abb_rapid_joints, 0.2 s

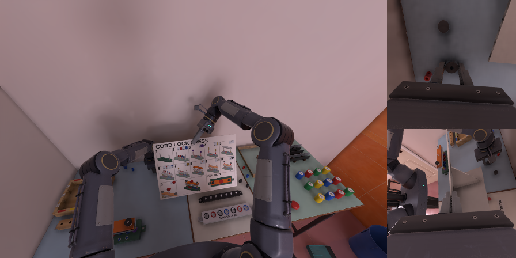R joints 8 51 16 54 13 97 -71, 543 -105 321, -37 66 -65, 87 1 -49, 3. L joints 3 77 13 52 -40 58 -66, 635 141 17, 0 0 -100, -100 -1 0, 32. Torso joints 571. Base. Camera 59 -16 813, 75 -14 -64, -18 -98 0
T_ROB_R: MoveAbsJ [7.5,51.1,16.0,54.0,13.0,96.9,-70.6], vmax, fine, tool0;
T_ROB_R: g_MoveTo 2.7;
T_ROB_L: MoveAbsJ [3.4,76.7,13.1,52.4,-39.6,58.2,-66.4], vmax, fine, tool0;
T_ROB_L: g_MoveTo 31.7;
Set_torso [570.8];
Set_base [0.0,0.0,0.0];

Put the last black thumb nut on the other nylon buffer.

T_ROB_R: MoveAbsJ [7.5,51.3,16.0,53.8,13.1,97.2,-70.4], vmax, fine, tool0;
T_ROB_R: g_MoveTo 0.0;
T_ROB_L: MoveAbsJ [3.3,76.8,13.1,52.2,-39.6,58.3,-66.5], vmax, fine, tool0;
T_ROB_L: g_MoveTo 0.0;
Set_base [0.0,0.1,0.0];
